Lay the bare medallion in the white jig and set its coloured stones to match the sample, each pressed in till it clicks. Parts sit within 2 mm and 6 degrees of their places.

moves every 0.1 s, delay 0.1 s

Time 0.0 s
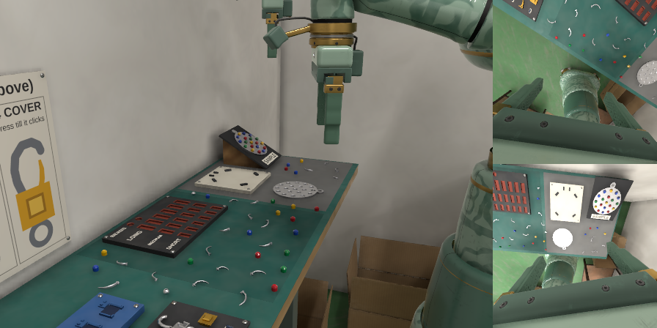C518 R516517515500600500507500600110e581483493 L530538411500600500507500600110e599496389

hold
B500500498
B500501492
B500501484
B500501476
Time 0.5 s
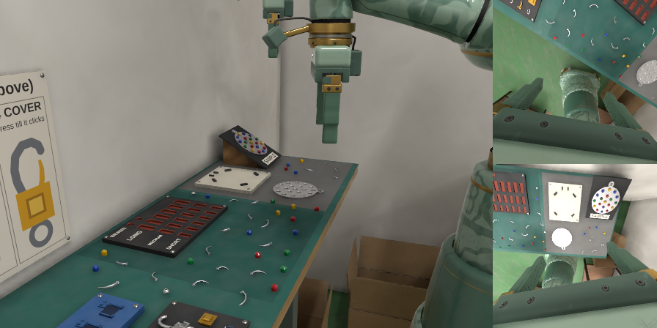C518 R518517517500600500509500600110e582483494 L530538413500600500510500600110e598496389

B500502468
B500503460
B500504453
B499504447
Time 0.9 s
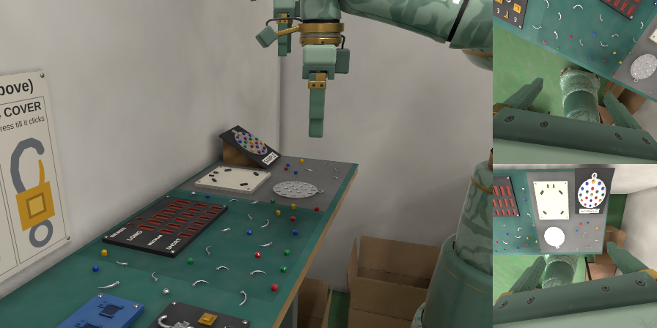C518 R528517529500600500521500598110e589483498 L527538424500600500521500598110e592496392

B499504441
B500505435
B500505430
B500505426
